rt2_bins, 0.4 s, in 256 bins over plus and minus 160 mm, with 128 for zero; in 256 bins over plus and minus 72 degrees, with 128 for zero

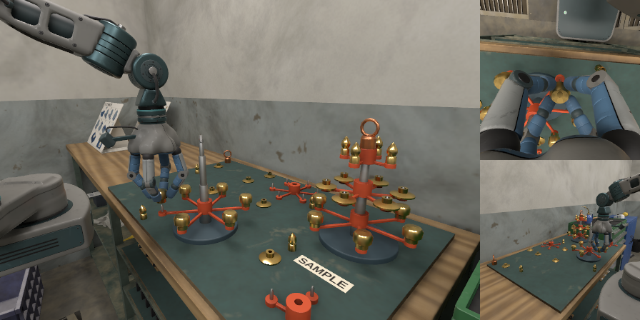R 295 -185 113, 0 0 -100, 65 76 0, 26, tips 0 -21 156, 21 0 157, 0 24 157, -23 0 157. Base. Camera 87 -739 339, 61 75 -26, 78 -63 -1

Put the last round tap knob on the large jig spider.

0 128 128 125 129 128 128 237 128 128 128 128 128 129 128 128 128 128 128 128 128 128 128
